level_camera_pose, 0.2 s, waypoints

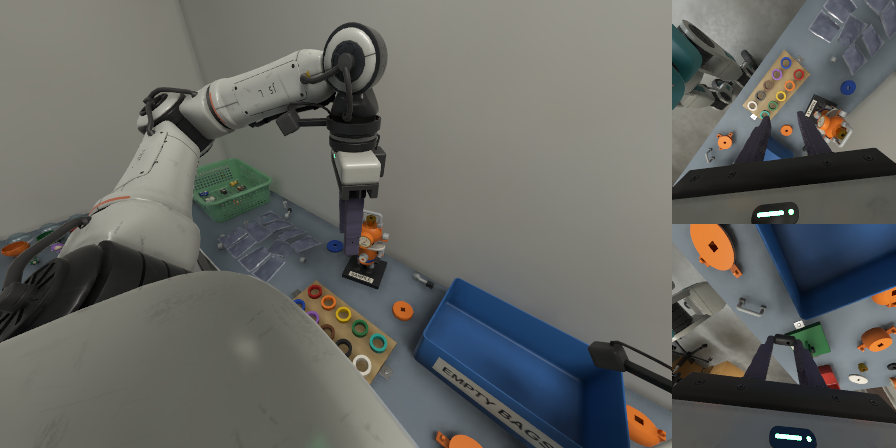R 361 424 -34, 9 92 -39, 97 0 22, 37. L 23 267 308, 0 100 0, -12 0 99, 50. Base. Head 52 38. Camera 526, 0 61 79, 100 0 0
R590606242509592461597500522037 L506567327500600500488500599050 B500500500 E500500

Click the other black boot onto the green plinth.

R599606236520591464587500549025
